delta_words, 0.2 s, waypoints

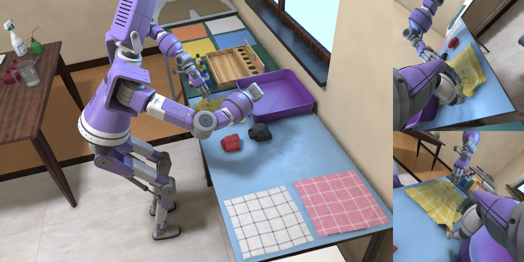R 72 1030 1292, -5 99 13, -39 -14 91, 52, tips 15 13 124, 21 80 125, 4 80 125, -13 81 122. L -106 1063 1507, 29 96 2, -38 10 92, 32, tips 15 -25 124, 21 -70 125, 4 -73 125, -13 -73 122. Base. Camera 1876, -9 66 75, 99 13 0

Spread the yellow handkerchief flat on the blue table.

R right 0 open 1t500500500i500500500m500500500r500500500 L right 2 down 12 cw 3 tipright 2 close 3t500500500i500500500m500501500r500500500 B500500500
